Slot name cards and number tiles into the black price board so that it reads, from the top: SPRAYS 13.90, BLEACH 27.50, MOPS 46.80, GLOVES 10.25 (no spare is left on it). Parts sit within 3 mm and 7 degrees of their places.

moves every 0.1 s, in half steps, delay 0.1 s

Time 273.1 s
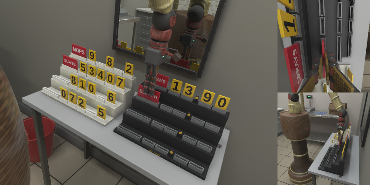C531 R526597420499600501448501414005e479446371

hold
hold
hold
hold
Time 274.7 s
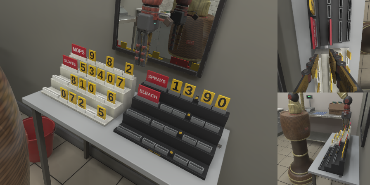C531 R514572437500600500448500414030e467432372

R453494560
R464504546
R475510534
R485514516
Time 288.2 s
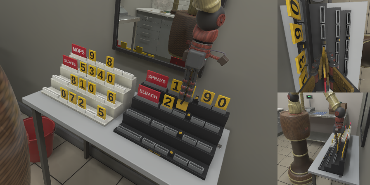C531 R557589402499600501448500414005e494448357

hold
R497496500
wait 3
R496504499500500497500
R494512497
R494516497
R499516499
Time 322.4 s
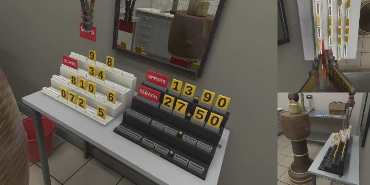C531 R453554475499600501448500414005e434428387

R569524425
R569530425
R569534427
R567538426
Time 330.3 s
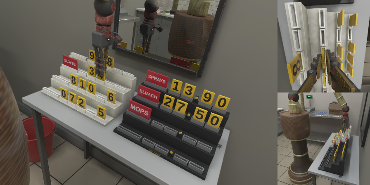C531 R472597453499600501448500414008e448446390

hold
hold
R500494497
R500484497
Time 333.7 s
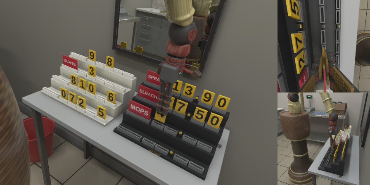C531 R537601395499600501448500414005e488446358

hold
hold
hold
R500506497
R500512497497500500500
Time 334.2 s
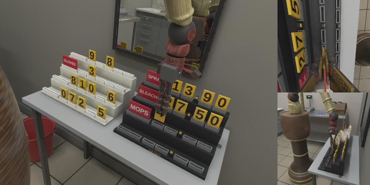C531 R537601396499600501448500414005e488446358

R498516496
R499516499500500500500
R499518499
R499518499
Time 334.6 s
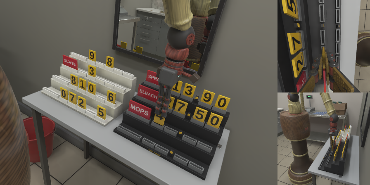C531 R537605395498600500448499414005e489449359

R499516499
R499510499
hold
hold
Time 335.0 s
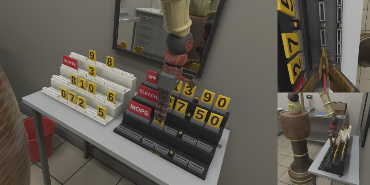C531 R537609396499600500448499414005e490453360

R500498497500500500510
R500498497500500500508
hold
hold
hold
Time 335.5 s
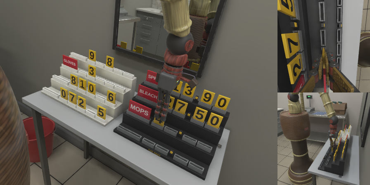C531 R537609395499600500448499414005e490453360

R499498499
R499494499500500500516
R499486499
R496474499
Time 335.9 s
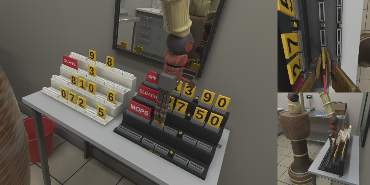C531 R537609395498600500448499414014e490453360

R487456505
R475442513
R455440526
R434448537
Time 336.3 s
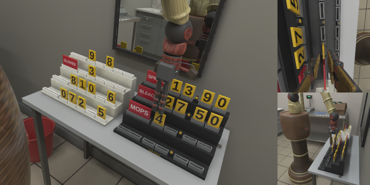C531 R533600398499600500448499414025e487446359

R420460546500500500500
R416470548
R415480549501500501500
R415486549
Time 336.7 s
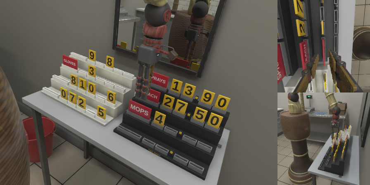C531 R516592408500600500448500414030e475437364

R415490549
R416496548
R421504545
R430512539
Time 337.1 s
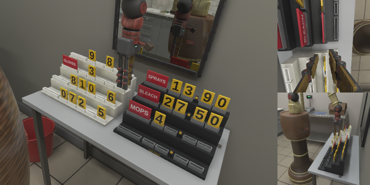C531 R498591419500600500448500414030e465434370

R448522528
R465528517
R483524506
R494516500
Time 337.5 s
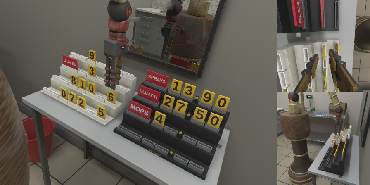C531 R488596425499600500448500415030e459438376

R500506497
hold
R500496497503500500500
hold
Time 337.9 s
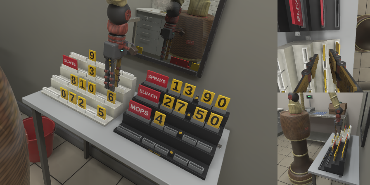C531 R487598426499600500448500414029e459439377

hold
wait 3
R501496496
hold
hold
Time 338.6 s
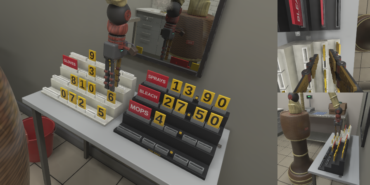C531 R487598426499600501448500414030e459439377

hold
R500506497
R500518497
R500534497
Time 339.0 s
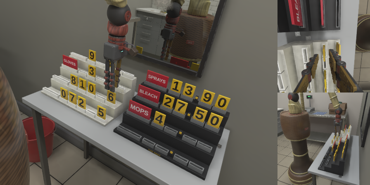C531 R488600425499600501448500414030e460440377

R500542497500500500488
R500536497
R500520500
R498508496
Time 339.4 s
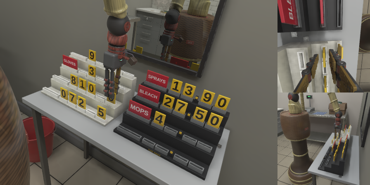C531 R488608426499600501448500414029e461446380

hold
hold
R500496497500500500482
hold
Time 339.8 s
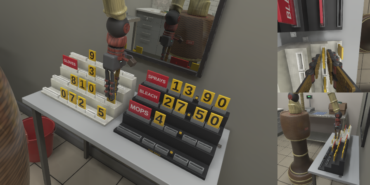C531 R487609425499600501448500414017e462447381

hold
hold
hold
hold
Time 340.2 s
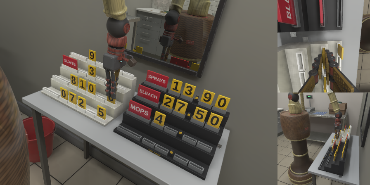C531 R488609425499600501448500414005e462447381

R500494497
R501486499
R501474499
R501456496
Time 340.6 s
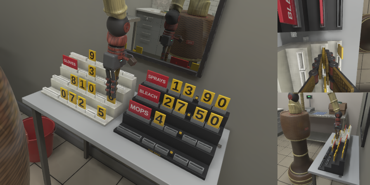C531 R488608425499600501448500414005e462447380

R507442493
R523430483
R541426473
R559432462
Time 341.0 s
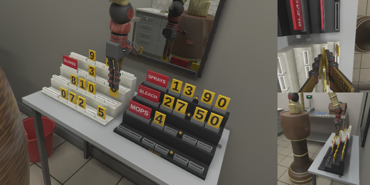C531 R491595423499600501448501414005e460438376

R571444454
R580454451
R584462449
R585470448
